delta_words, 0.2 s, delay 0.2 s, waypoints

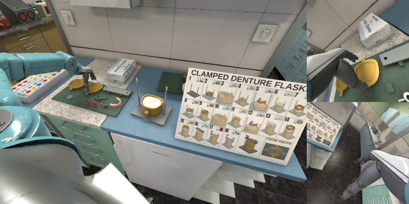R 489 89 -227, 0 100 0, 64 0 77, 96, tips 15 -12 123, 21 106 124, 4 106 125. L -368 469 639, 0 100 -1, 4 -1 -100, 96, tips 15 11 123, 24 -105 125, 7 -105 125. Base. Head 40 44. Camera 523, 0 70 72, 100 0 0

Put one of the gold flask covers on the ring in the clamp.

R right 0 cw 1t500500500 L left 1 down 2 tipaway 0t500501500i500500500m500500500 B500500500
